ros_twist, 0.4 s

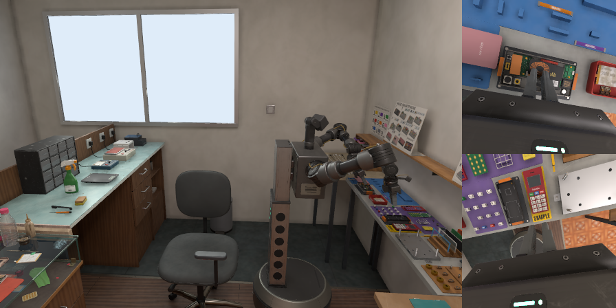R 476 -299 1014, 25 0 -97, 0 -100 -1, 13. L 526 256 909, 50 -1 -86, -1 -100 0, 10. Base. Camera -318 -1877 1754, -7 96 -29, 100 7 0

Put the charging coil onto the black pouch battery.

right_twist: {linear: {x: 0.000, y: 0.000, z: 0.000}, angular: {x: 0.00, y: 0.00, z: 0.00}}
right_gripper: {position: 0.013}
left_twist: {linear: {x: -0.044, y: -0.038, z: -0.018}, angular: {x: 0.00, y: 0.00, z: 0.00}}
left_gripper: {position: 0.007}
cmd_vel: {linear: {x: 0.000, y: 0.000}, angular: {z: 0.000}}
